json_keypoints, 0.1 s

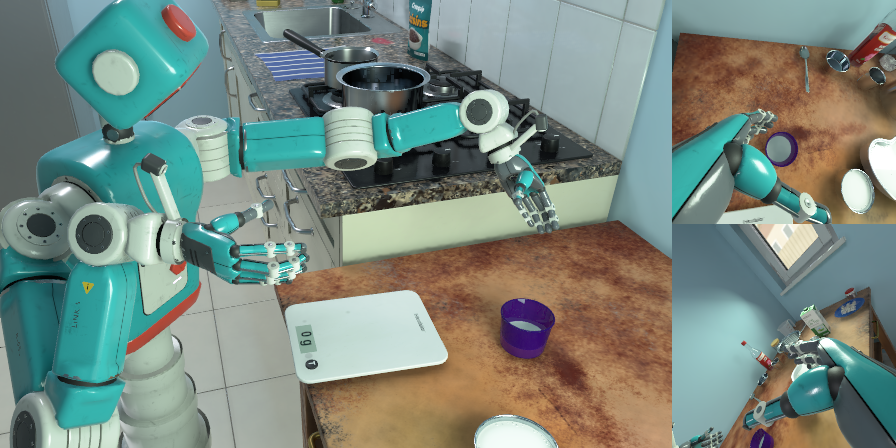R 358 -90 329, 55 83 7, 83 -54 -13, 63, tips 10 -8 81, 14 69 82, 3 70 83, -8 70 80, -19 69 68. L 529 259 209, 43 -75 -50, -42 -66 62, 63, tips 10 18 75, 14 -80 75, 3 -81 76, -8 -81 74, -19 -79 60. Camera 636 -474 616, -43 74 -51, 87 49 -1
{"right": {"points": [291.6, -189.7, 321.0, 323.6, -67.5, 334.4, 392.8, -112.9, 323.9], "thumb": [9.8, -7.6, 81.3], "index": [13.9, 69.4, 82.1], "middle": [2.6, 69.8, 82.7], "ring": [-8.3, 70.1, 80.3], "little": [-18.6, 68.6, 67.6]}, "left": {"points": [476.7, 349.1, 269.1, 511.1, 231.7, 234.7, 546.2, 286.9, 182.9], "thumb": [10.0, 18.2, 75.3], "index": [13.8, -80.2, 75.5], "middle": [2.6, -80.6, 76.2], "ring": [-8.3, -81.1, 73.9], "little": [-19.3, -78.5, 59.8]}}

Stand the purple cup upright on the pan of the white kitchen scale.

{"right": {"points": [291.6, -190.1, 320.9, 323.6, -67.9, 334.3, 392.8, -113.3, 323.8]}, "left": {"points": [485.2, 331.3, 260.5, 521.3, 220.9, 208.9, 554.2, 283.7, 165.0], "thumb": [10.0, 18.3, 75.3], "index": [13.6, -80.4, 75.6], "middle": [2.5, -81.1, 76.2], "ring": [-8.4, -81.3, 73.6], "little": [-19.3, -78.6, 59.9]}}
